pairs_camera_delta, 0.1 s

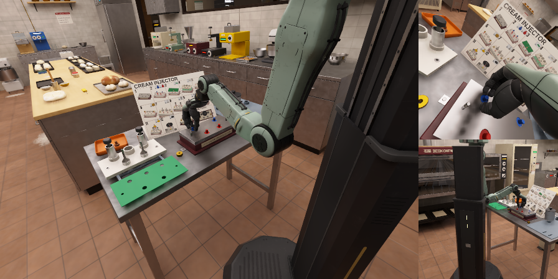R -81 -66 972, 6 85 53, -63 -38 68, 26, tips 19 33 149, 31 78 150, 8 78 150, -14 49 78. Base. Camera 535, -6 -85 -53

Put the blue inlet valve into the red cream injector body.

position x=-1 y=-7 z=-4 grip=-2 thumb thumb_x=+0 thumb_y=+1 thumb_z=+0 index index_x=+0 index_y=+0 index_z=+0 middle middle_x=+0 middle_y=+0 middle_z=+0 ring ring_x=+0 ring_y=+0 ring_z=+1 | base forward=+0 left=+0 turn_left=+0.0
